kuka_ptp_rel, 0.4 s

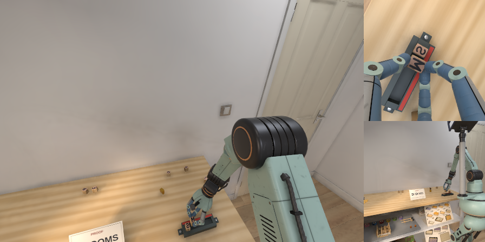R joints 8 30 119 44 40 -47, 386 49 879, -6 44 -89, 100 2 -6, 17, tips 0 -32 148, 7 5 146, -7 5 146. Torso joints 285. Base. Camera 60 187 1566, 86 -22 -46, -25 -97 0

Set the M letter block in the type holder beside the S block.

PTP_REL {A1 -1.04, A2 3.29, A3 -0.63, A4 0.89, A5 -2.57, A6 -1.66}
GRIP(1.8)
